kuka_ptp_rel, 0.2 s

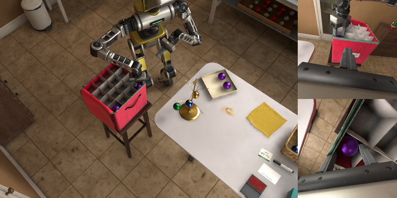R joints 112 63 -116 109 -83 81 64, 414 -297 923, 0 0 -100, -35 -94 0, 63. L joints 30 17 -44 139 -133 67 4, 308 -91 1025, 25 -92 -31, -97 -26 0, 0. Torso joints 371. Base. Camera 1414 -634 2569, -46 19 -87, 43 90 -3

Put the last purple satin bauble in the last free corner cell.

R: PTP_REL {A1 2.51, A2 0.03, A3 1.87, A4 -0.26, A5 2.29, A6 3.64, A7 -0.23}
L: PTP_REL {A1 -0.89, A2 2.40, A3 2.97, A4 0.28, A5 -0.47, A6 2.00, A7 3.03}
L: GRIP(15.4)
